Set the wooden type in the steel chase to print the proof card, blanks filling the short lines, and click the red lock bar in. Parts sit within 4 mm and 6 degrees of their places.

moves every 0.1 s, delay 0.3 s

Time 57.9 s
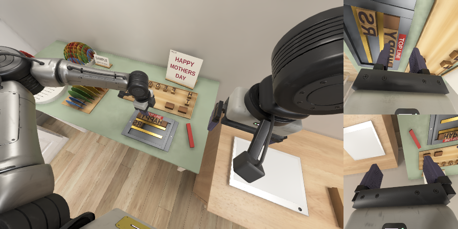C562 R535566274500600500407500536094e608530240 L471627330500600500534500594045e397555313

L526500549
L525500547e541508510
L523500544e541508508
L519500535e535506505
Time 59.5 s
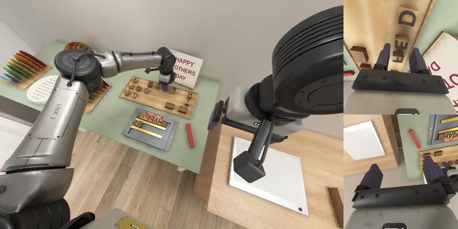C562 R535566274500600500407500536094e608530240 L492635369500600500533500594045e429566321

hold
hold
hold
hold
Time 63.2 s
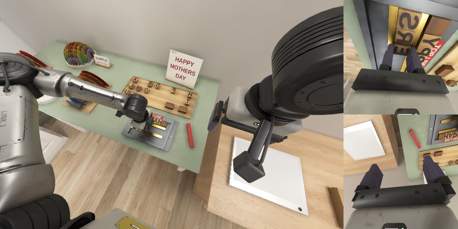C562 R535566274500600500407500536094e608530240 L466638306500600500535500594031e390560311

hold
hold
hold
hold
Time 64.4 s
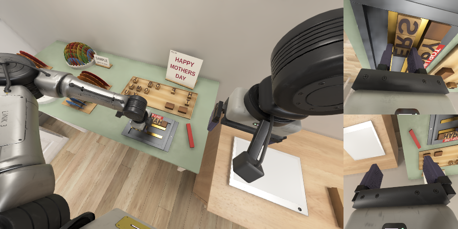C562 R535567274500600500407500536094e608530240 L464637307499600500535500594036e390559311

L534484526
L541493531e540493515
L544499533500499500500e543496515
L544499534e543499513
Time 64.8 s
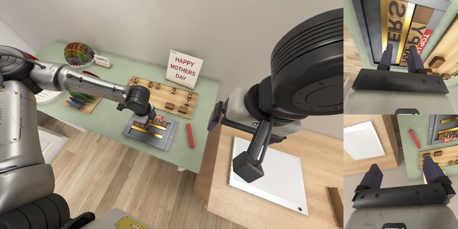C562 R534567274500600500407500536094e608530240 L473628313499600500535500594036e396555313

L543500534e542502511
L544501534
L544501534
L544501534
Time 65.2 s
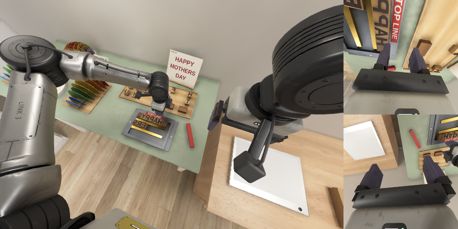C562 R535566274500600500407500536094e608530239 L491627327499600500534501594045e415554318

L543500534
L543501534e549510500
L542501534e551510497
L539501531501499499500e549512495
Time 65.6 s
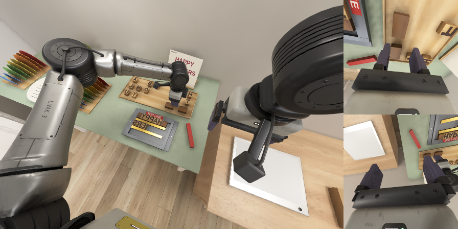C562 R535566274500600500407500536094e608530239 L512627343499600499534501594045e434558321

L531501524
L520500517
L510501509
hold
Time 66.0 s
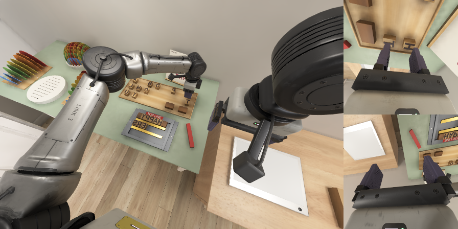C562 R535566274500600500407500536094e608530240 L527627354500600500533500594045e454563319

hold
L499500501
hold
L500501501
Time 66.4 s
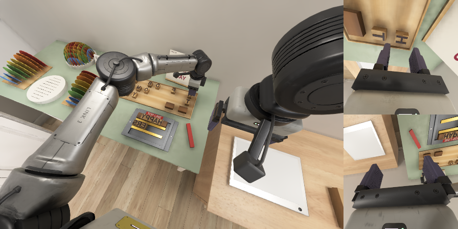C562 R535566274500600500407500536094e608530239 L528628355500600500533500594045e458564318

L500510500
L500519500
L499524499
L500523500500500500480
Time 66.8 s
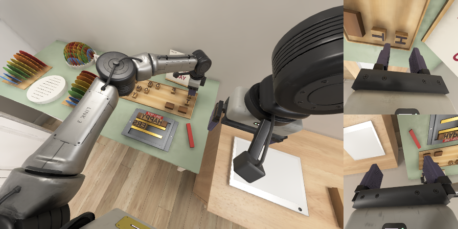C562 R535566274500600500407500536094e608530239 L528629356500600500533500594045e458565318

L500517500
L500509500
hold
hold
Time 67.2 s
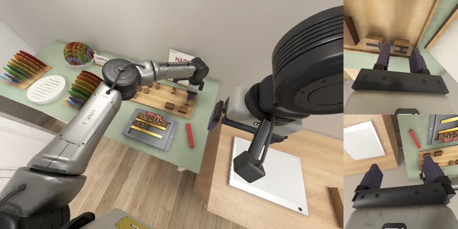C562 R535566274500600500407500536094e608530239 L528638356500600500533500594045e459571318

hold
hold
L500500500500500500493
L500500500500500500504
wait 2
Re500500500 L500491500e501491500
L499480498
L491472492
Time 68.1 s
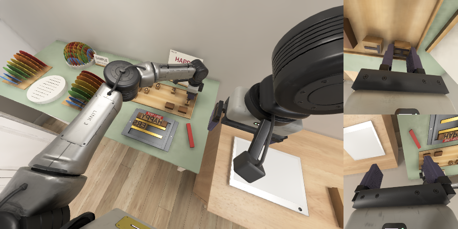C562 R535566274500600500407500536094e608530239 L528638356500600500533500594031e459571318

L481473483
L470481474
L463491466e454480505
L459498463
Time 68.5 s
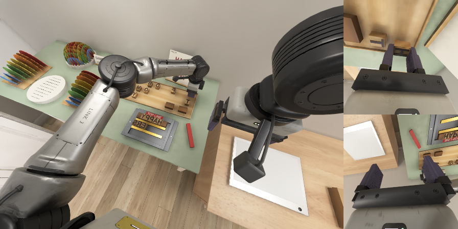C562 R535566274500600500407500536094e608530239 L526630353500600501533499594031e452563319

L459500462
L459500462499501501500
L459500463e458490496
L459500463e459491494
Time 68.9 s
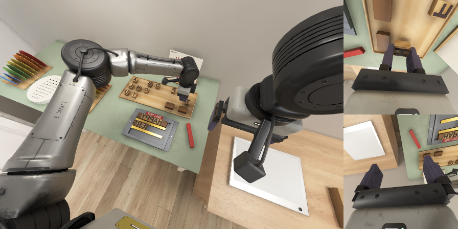C562 R535566274500600500407500536094e608530239 L511626340500600501533499594031e432556321

L459500463e459492492
L459501462e460496491
L460501463e461498490
L461503464e463500489
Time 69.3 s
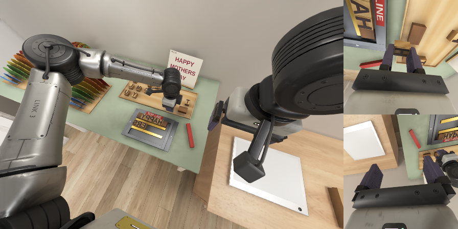C562 R535566274500600500407500536094e608530239 L492626322500600501534499594031e415552318

L464505467e467503489
L474509476e477506492
L485513486499501500500e488507496
L494510494e496505499
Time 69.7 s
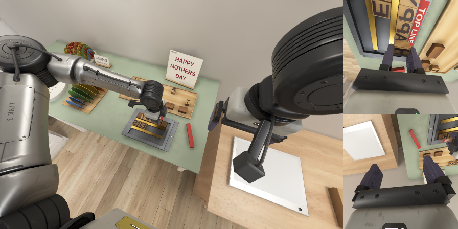C562 R535566274500600500407500536094e608530239 L477627309500600501534499594031e399553314

L498503498500500500500e499502500
hold
hold
L500508501
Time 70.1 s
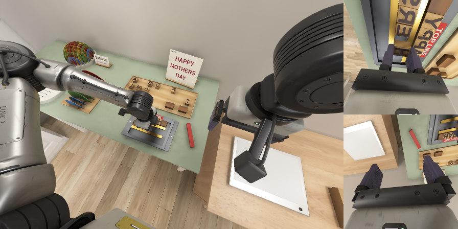C562 R535566274500600500407500536094e608530239 L471631304500600500535500594031e396554313

L500515501
L500517500
L499513500
L497508501
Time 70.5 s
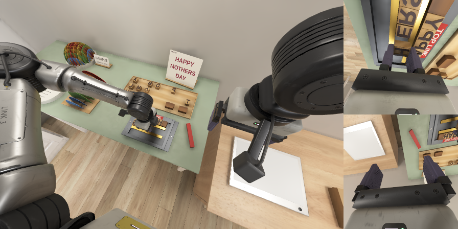C562 R535566274500600500407500536094e608530239 L471633304500600500535500594031e397556313

L496505502500500500510
L497501502500500500505
hold
L499500501
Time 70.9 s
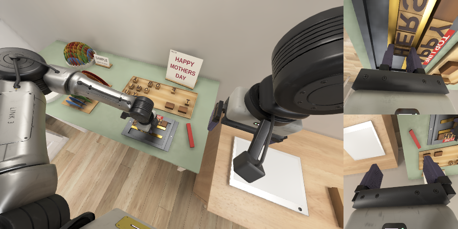C562 R535566274500600500407500536094e608530240 L471638304500600500535500594031e396559314

hold
hold
hold
hold
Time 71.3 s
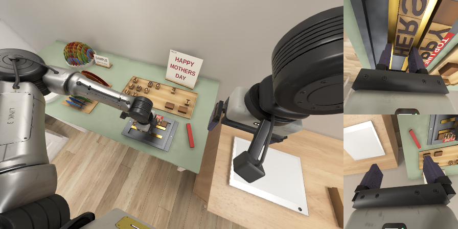C562 R535566274500600500407500536094e608530240 L470638305500600500535500594036e396559313

hold
hold
L500490500
L502481501
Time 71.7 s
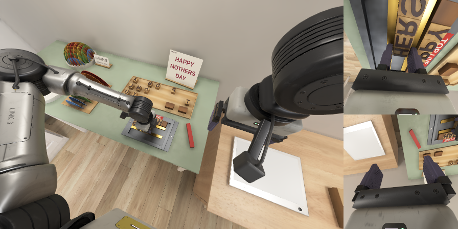C562 R535566274500600500407500536094e608530240 L470638305500600500535500594036e396559313

L510475508
L521477515500500500509
L533484523e530486509
L540492529
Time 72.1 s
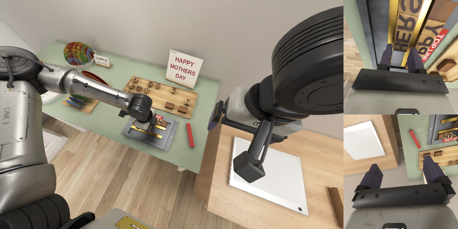C562 R534566274500600500407500536094e608530240 L473630307500600500535500594036e396556313

L543498531
L543500531
L544500531
L544500532
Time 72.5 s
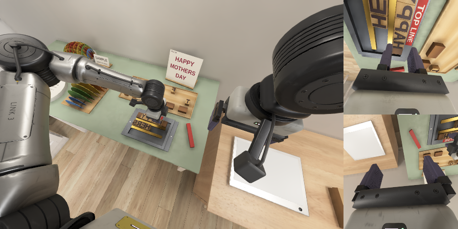C562 R535566274500600500407500536094e608530239 L487627317499600500535500594045e410552317

L544501532e544505505
L543501531501499500500e545507503
L542501530e545509501
L539501528e542511499
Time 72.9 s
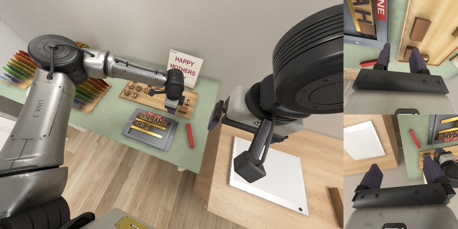C562 R535566274500600500407500536094e608530239 L505627330499600499535501594045e429555320

L530500522e533509498
L520501515e524507498
L510501508e511502498
hold
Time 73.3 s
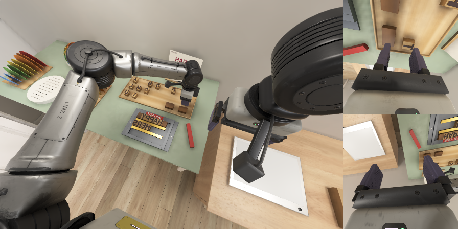C562 R535567274500600500407500536094e608530240 L521627341499600500534501594045e445559320

hold
hold
L500510500500499500500
L500520500
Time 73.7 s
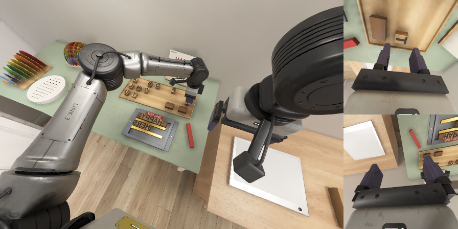C562 R535566274500600500407500536094e608530239 L524627343499600500534500594045e449559320

L499526500500499500500
L500523500500499499480
L500516500
L500508500
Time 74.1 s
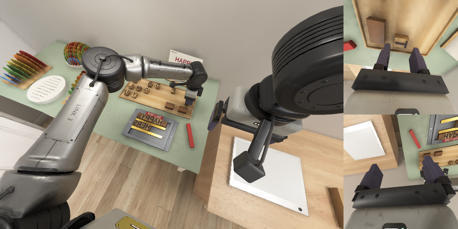C562 R535566274500600500407500536094e608530239 L524634343499600500533500594045e449563320

hold
L500501500
hold
hold
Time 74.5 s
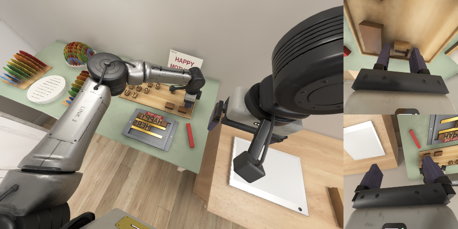C562 R535566274500600500407500536094e608530239 L524639343500600500532500595034e449566320

hold
L500500500500500500493
L500500500500500500504
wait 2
L500491500
L498481499e497485500
L491474493
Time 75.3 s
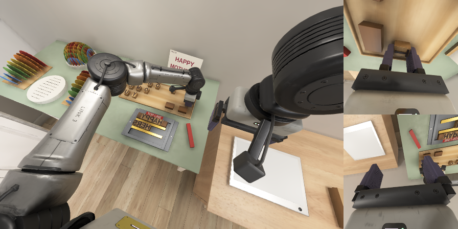C562 R535566274500600500407500536094e608530239 L524639343500600500532500595031e449566320

L482474485
L472481475
L465490469
L461497466499501501500e459487499
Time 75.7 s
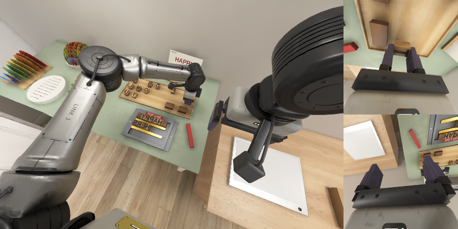C562 R535566274500600500407500536094e608530239 L519628339500600501532499595031e444559320

L460500465e461488497
L460501464
L460501464500501500500
L460500464
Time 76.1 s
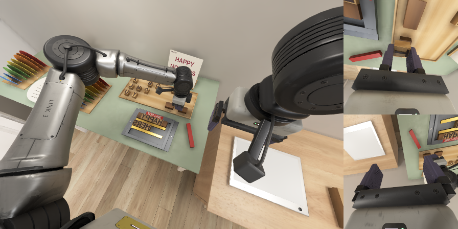C562 R535566274500600500407500536094e608530239 L505627326500600501533500594031e428553320

L461501465e463497493
L463503467499501500500e467498492
L466506470e471500492
L475510478
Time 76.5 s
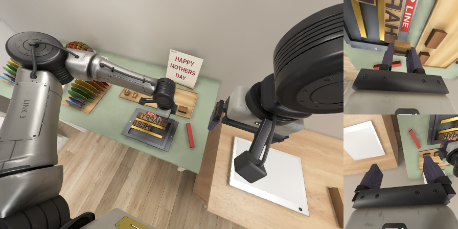C562 R535566274500600500407500536094e608530239 L488627312500600501534499594031e412552318

L485512487
L494509495
hold
L500501500
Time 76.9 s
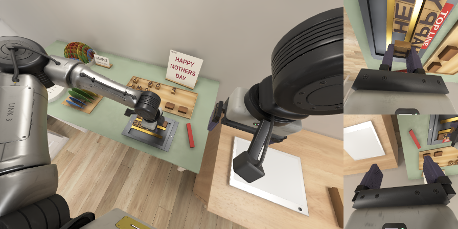C562 R535567274500600500407500536094e608530240 L477631302501600500535500594031e403553315

hold
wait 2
L500507500
L500514500500500501500
L499516500
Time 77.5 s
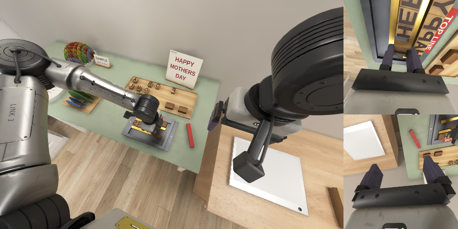C562 R535567274500600500407500536094e608530240 L477632302500600500535500594031e402554315

L499513500
L497508501
L496504502500500500510
L497501502500500500505
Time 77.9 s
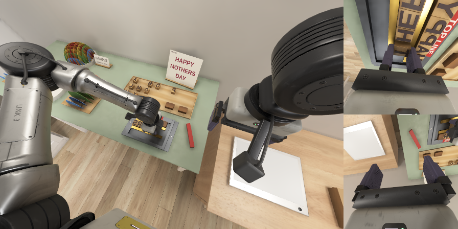C562 R535567274500600500407500536094e608530240 L477637302499600500535500594031e404558316

hold
hold
hold
hold
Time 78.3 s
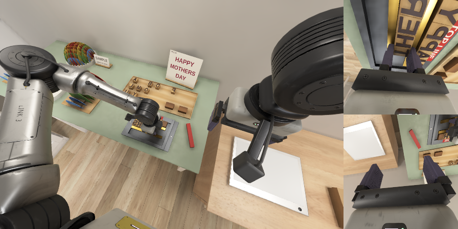C562 R535567274500600500407500536094e608530240 L476638302500600500535500594036e403558316

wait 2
L500491500
L500482502
L498476511
L495476523500500500509
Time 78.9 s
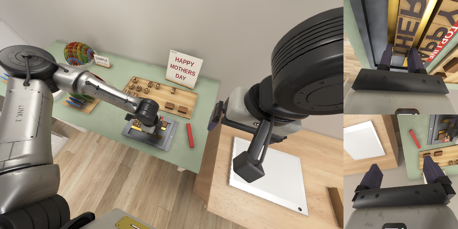C562 R535567274500600500407500536094e608530240 L476637302499600500535500594036e402558316

L491483536e486489492
L490491546
L489497550
L489499551
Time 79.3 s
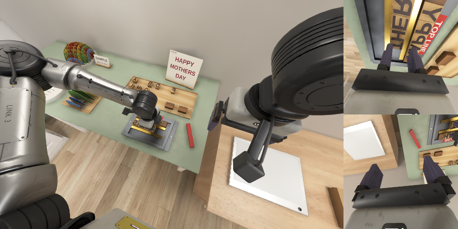C562 R535567274500600500407500536094e608531239 L474629309500600500535500594036e398553313

L489501551
L489501551500499500500e503503502
L489500551e505503503
L489500551e508503504
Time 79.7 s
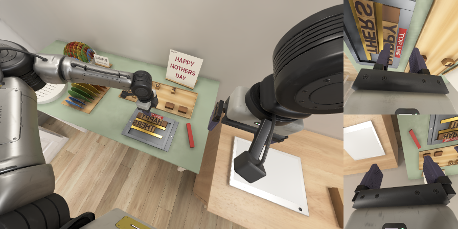C562 R535566274500600500407500536094e608530239 L469627333500600500535500594045e395554312

L490500549
L491501545
L493500535
L495500524
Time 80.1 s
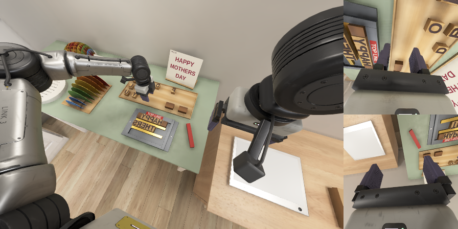C562 R535566274500600500407500536094e608530239 L465627351500600499534501594045e398556314

L498500512
L499501504
hold
hold
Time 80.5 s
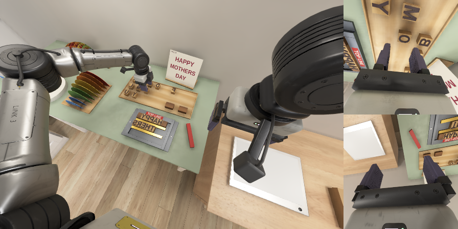C562 R535566274500600500407500536094e608530239 L463627364500600499534501594045e402558316

L494499502
L487497505
L479495507
L476494508e487496494
